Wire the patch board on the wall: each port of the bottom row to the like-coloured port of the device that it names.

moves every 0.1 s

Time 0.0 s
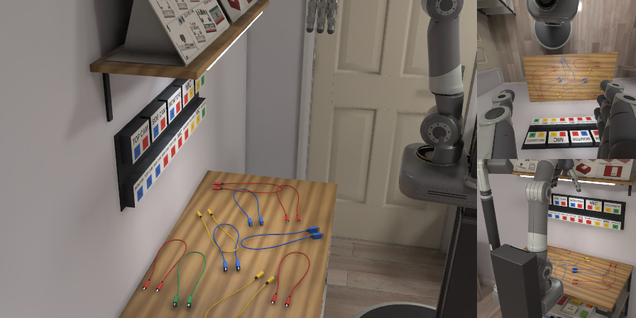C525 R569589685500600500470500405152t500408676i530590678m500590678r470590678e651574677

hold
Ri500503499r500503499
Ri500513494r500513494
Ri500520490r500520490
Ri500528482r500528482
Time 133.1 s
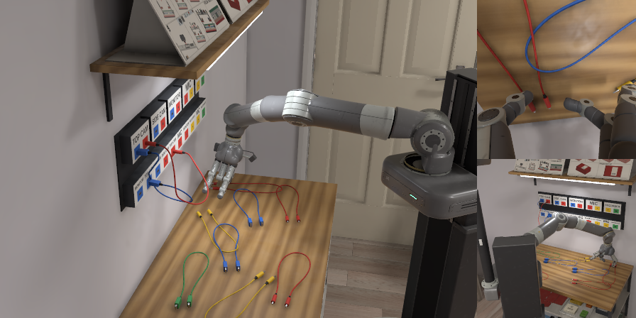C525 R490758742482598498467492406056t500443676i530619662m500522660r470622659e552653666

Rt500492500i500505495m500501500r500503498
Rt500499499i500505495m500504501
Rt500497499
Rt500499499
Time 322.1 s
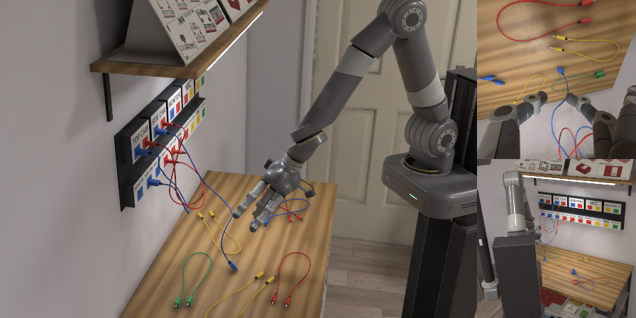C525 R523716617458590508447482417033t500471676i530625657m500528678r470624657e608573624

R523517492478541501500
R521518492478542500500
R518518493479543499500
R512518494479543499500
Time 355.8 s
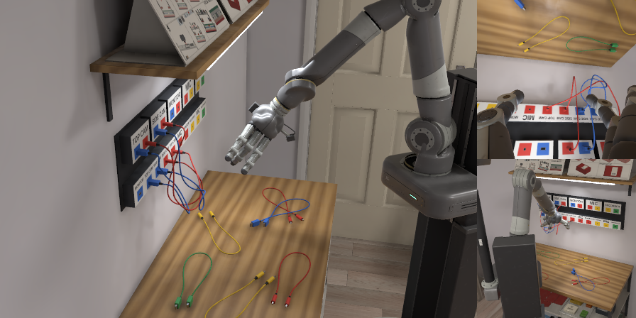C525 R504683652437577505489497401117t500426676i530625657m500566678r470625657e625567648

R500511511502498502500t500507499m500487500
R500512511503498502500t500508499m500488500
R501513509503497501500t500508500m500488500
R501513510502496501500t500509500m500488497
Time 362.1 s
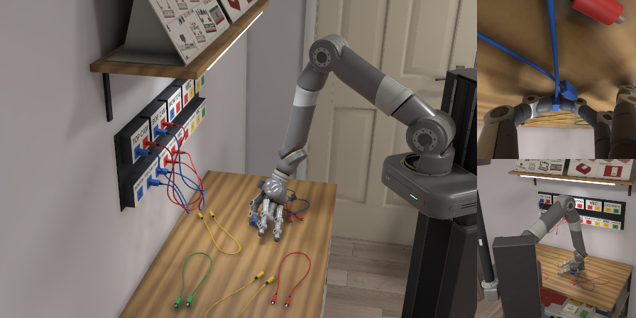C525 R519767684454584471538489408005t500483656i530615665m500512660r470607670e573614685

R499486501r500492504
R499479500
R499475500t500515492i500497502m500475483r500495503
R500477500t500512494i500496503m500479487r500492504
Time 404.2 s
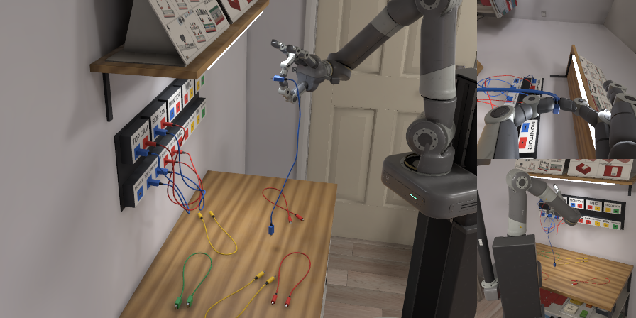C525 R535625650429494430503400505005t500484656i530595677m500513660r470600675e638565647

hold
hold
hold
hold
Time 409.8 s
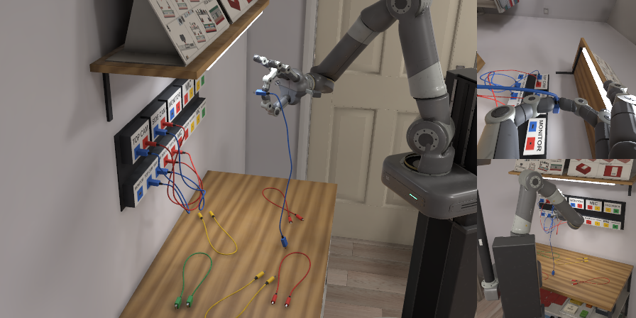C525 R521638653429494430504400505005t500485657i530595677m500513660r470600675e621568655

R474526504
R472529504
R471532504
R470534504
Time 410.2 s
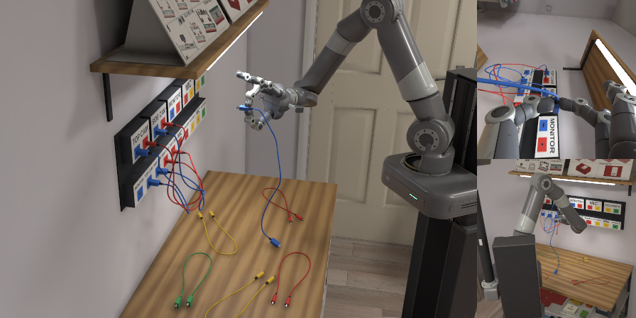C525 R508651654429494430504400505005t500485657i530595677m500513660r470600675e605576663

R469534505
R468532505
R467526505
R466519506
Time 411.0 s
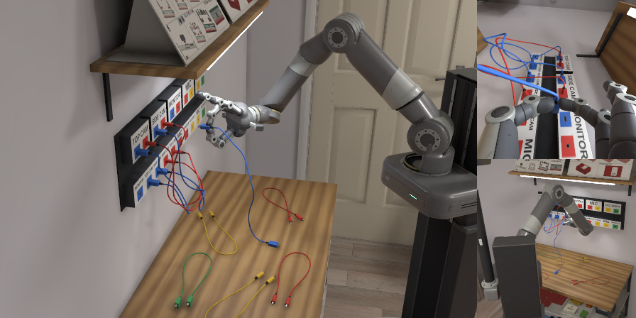C525 R478667660429494430504400505005t500485657i530595677m500513660r470600675e580595671

R477498505
R485499504t500514494m500469473
R491499502
R496499501
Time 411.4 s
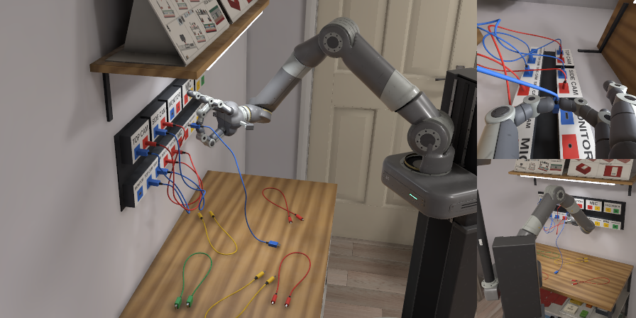C525 R472666661429494430504400505005t500484657i530595677m500513660r470600675e577599671

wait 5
R500500500
hold
hold
hold
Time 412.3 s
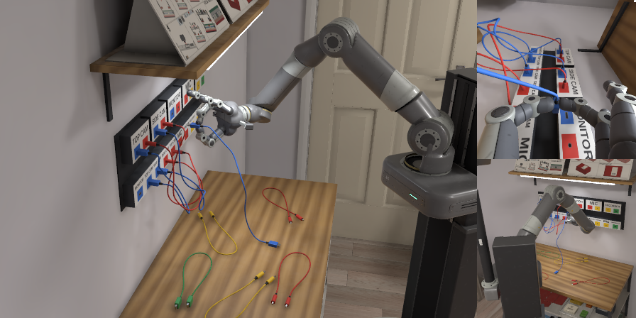C525 R472666661429494430504400505005t500484657i530595677m500513660r470600675e577599671

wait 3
R499499500
R497497501
R493494502500499500500
R489491503501499500500
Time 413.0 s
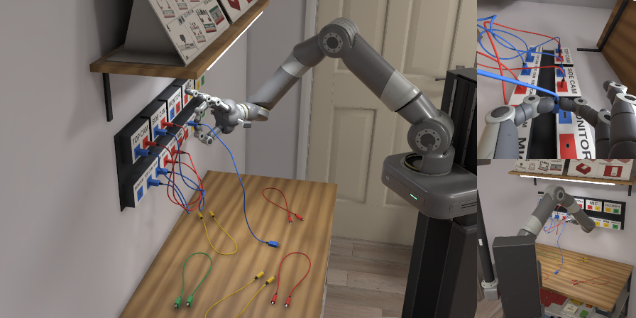C525 R470664662429494430504400505005t500484657i530595677m500513660r470600675e577599671

R487489503
R486488503501499500500
R487489503501499500500
R488491504
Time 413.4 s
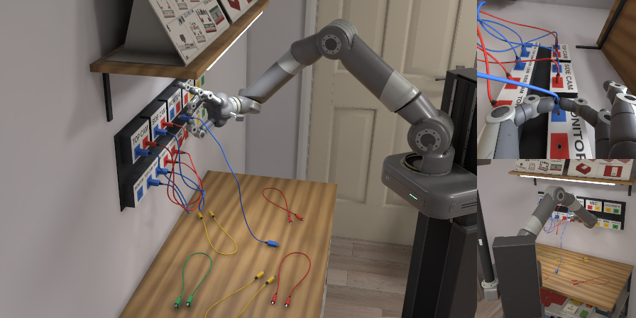C525 R464660663430495428504400504005t500484657i530595677m500513660r470600675e576600671

R489493502
R491496500
R493498499
R494499500
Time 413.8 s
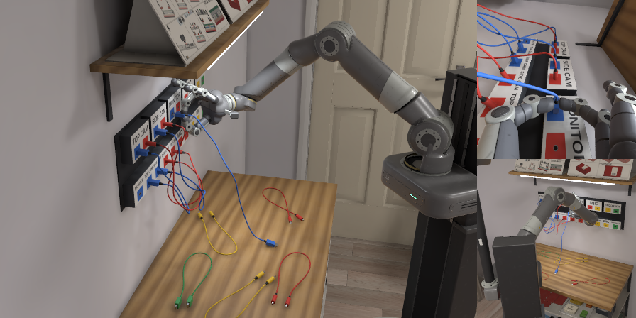C525 R460658664430495429504400504005t500484657i530595677m500513660r470600675e575602671

R496499500
R498500500
R498500500
hold
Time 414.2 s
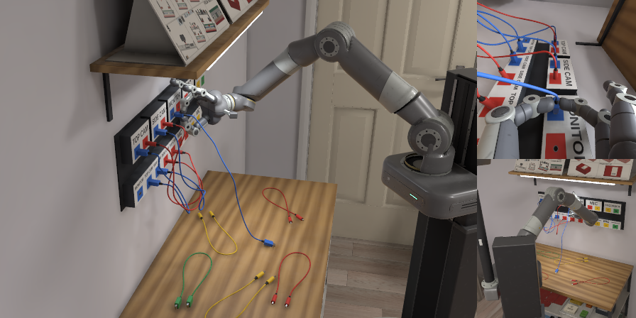C525 R460658664430495429504400504005t500484656i530595677m500513660r470600675e574602671

hold
R497499500
R496499500
R494500500
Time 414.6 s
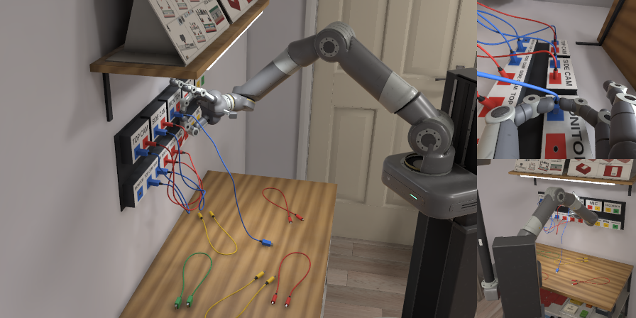C525 R459658664430495429504400504005t500484656i530595677m500513660r470600675e574602671

R492500500
R491499500
R492499500
Rt500517489m500471479
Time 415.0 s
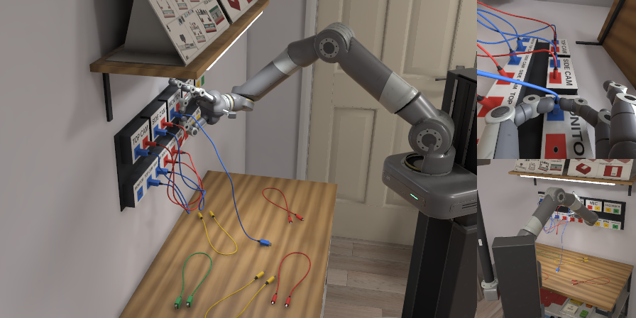C525 R459658663430495429503400504005t500484656i530595677m500513659r470600675e574603671

hold
hold
R492499501
hold
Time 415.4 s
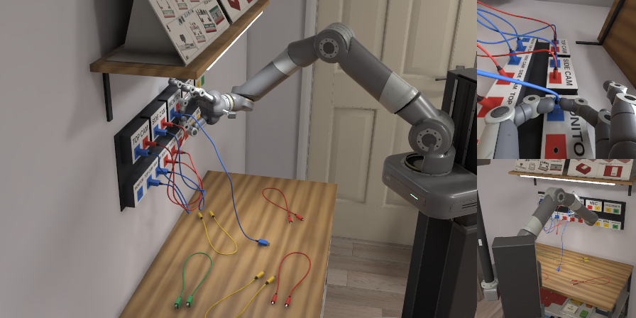C525 R458658663430495429503400504005t500485656i530595677m500513659r470600675e574603671

R491500501
hold
R491499502
hold
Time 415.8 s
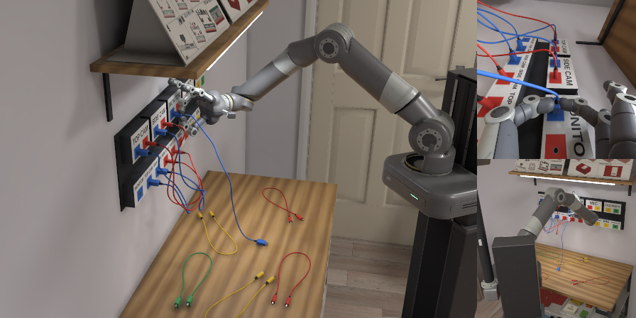C525 R458658663430495429503400504005t500485656i530595677m500513659r470600675e573603671

hold
hold
R490500502
R489499502
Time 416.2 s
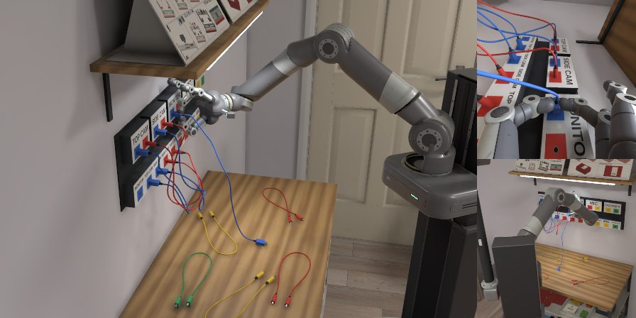C525 R458658664430495429503400504005t500485656i530595677m500513659r470600675e573603671

hold
hold
R497500500
R501500500
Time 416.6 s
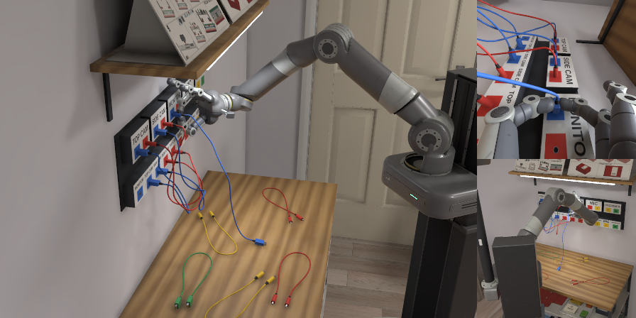C525 R457658664430495429503400504005t500485656i530595677m500513659r470600675e573603671

R502500500
hold
hold
R501500499501499500500t500509496m500484491
Rt500500499m500499500
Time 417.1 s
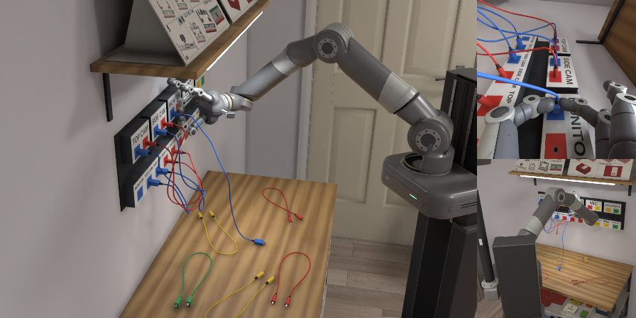C525 R457658664430495429503400503005t500485656i530595677m500513659r470600675e574603671

Rt500498500m500501500
Rt500497500m500502500
Rt500496500m500503500
Rt500492501i500509496m500508499r500507496
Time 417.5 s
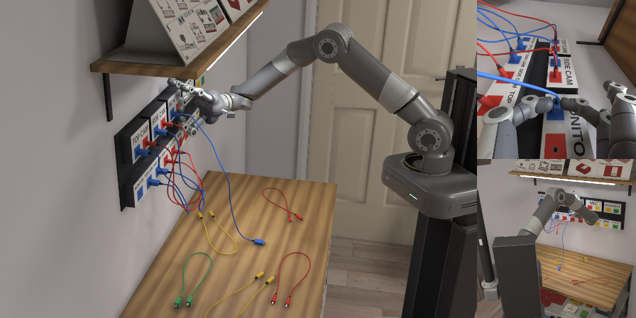C525 R458658664430496428503400503011t500482656i530595677m500516660r470600675e574603671

Rt500488501i500517491m500514499r500514491
Rt500490502i500521487m500511500r500514491
Rt500494501i500518488m500506501r500514491
Ri500514489r500513490
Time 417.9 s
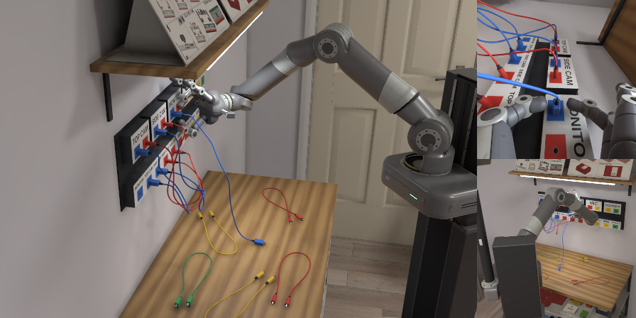C525 R458658663430496428503400503033t500471657i530614665m500528660r470614666e574603671

Ri500509492r500510492
Ri500506495
Rr500505496
hold
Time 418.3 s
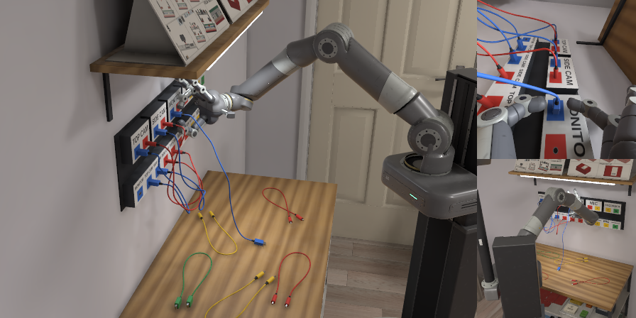C525 R458658664430496428503400503034t500471657i530625657m500528660r470623658e574603671

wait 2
R501500501r500502498
R502500502
R504500505
R506500509
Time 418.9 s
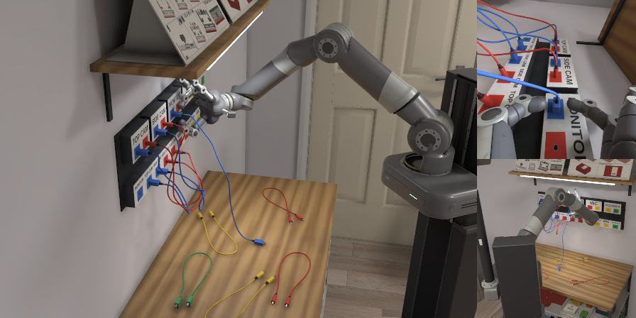C525 R459658665430496428503400503034t500471658i530625657m500528660r470623659e574603672

R511501511r500503497
R517501512
R526500510
R535500505e514485500
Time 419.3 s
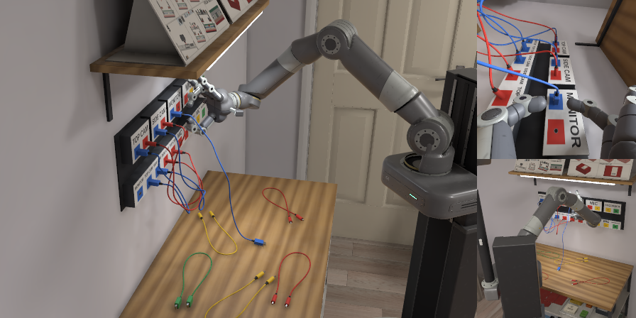C525 R466659669430496429503400503034t500471658i530625657m500528660r470622659e578600674

R541501503
R545503503
R547504505
R549505507
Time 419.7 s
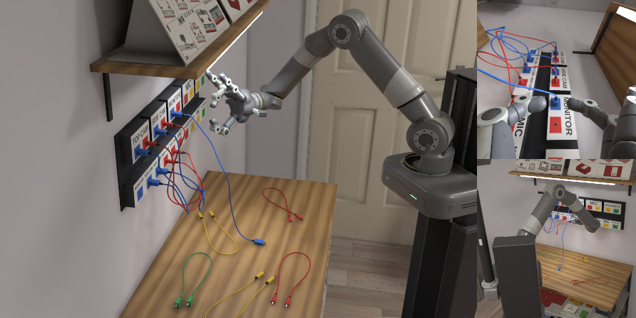C525 R485660671430496429504400503034t500471658i530625657m500528660r470622659e586592675

R547505507
R543505506
R533504505
R519503503
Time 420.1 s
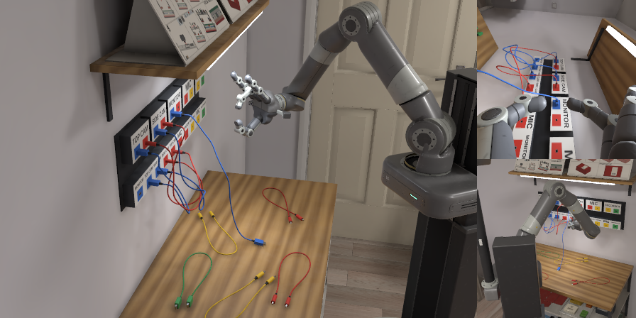C525 R504662674430495429504400503034t500471658i530625657m500528660r470622659e593588677

R508502501
hold
hold
hold
Rt500497503m500502502
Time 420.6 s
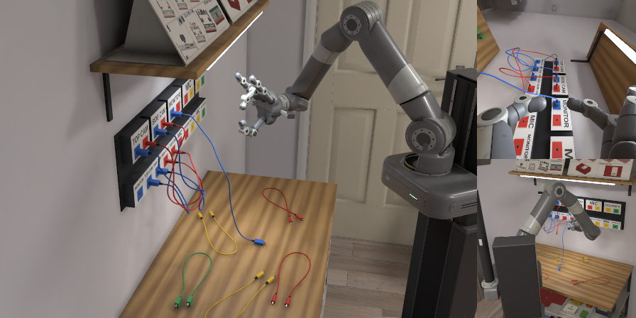C525 R506662674430496428503400503034t500470658i530625657m500528660r470622659e594588678

Rt500486512m500515512
Rt500464520m500538519
Rt500445516m500549516
Rt500451508m500543507
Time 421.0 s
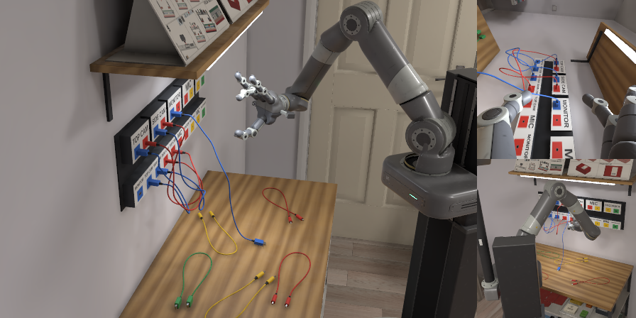C525 R506662674430496428503400503115t500431679i530625657m500569680r470622659e594588678

Rm500528500
Rt500485497m500515498
hold
hold
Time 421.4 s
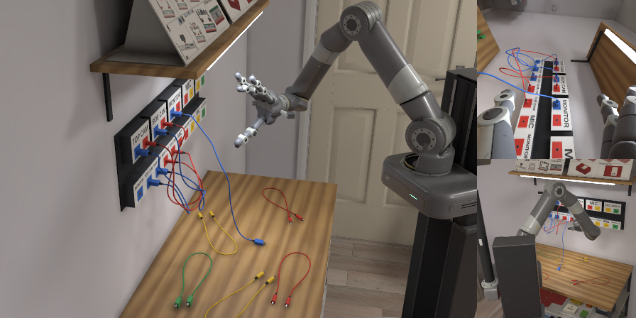C525 R506662674430496428503400503152t500409676i530625657m500590678r470622659e594588678

R502502500502500501500t500507500m500492500r500502498
R503505501506500501500t500511500m500488500
R506510501514499502500t500511499e496497487
R509516501521498504500t500509499m500491499
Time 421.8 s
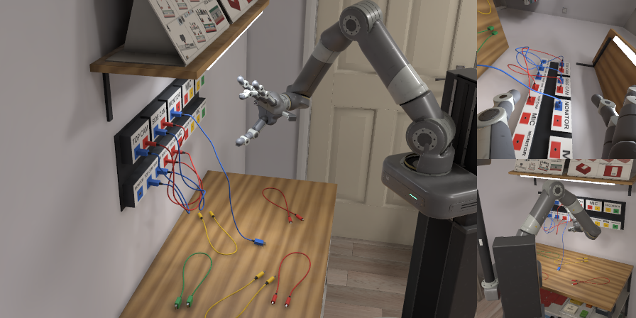C525 R508666675431504428507401488135t500419676i530625657m500578679r470621660e593587675

R511521501526497505500t500507499m500490499
R513523502529495505500t500507500m500490500
R513524502530493504500t500507500m500489500
R513524501530492504500t500507500m500488500
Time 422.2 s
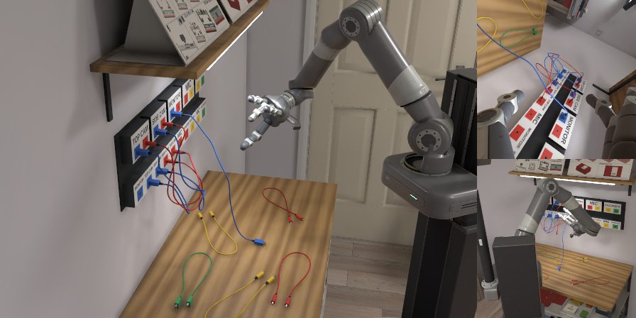C525 R513677676436530430517416448115t500427676i530625657m500566678r470621660e591585666

R512523501529490504500t500507500m500489500
R512523502528489503500t500507500m500489500
R512524502528487503500t500508500m500488500e494498474
R512525501528485502500t500509500m500488500
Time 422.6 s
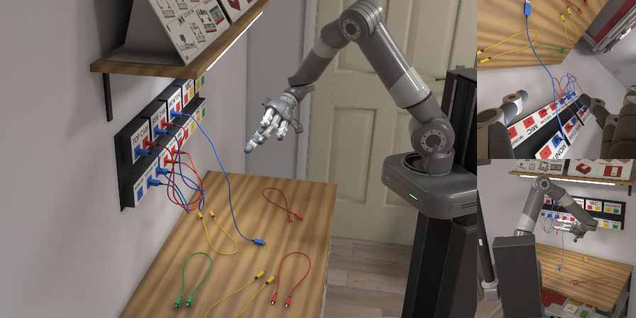C525 R519688677446556437534446423094t500435676i530625657m500552678r470621660e589583656

R512525500527484501500t500509500m500488500
R512524500525483501500t500509500m500488500
R512524501524481500500t500509500m500488500
R512525501524480499500t500509500m500488500
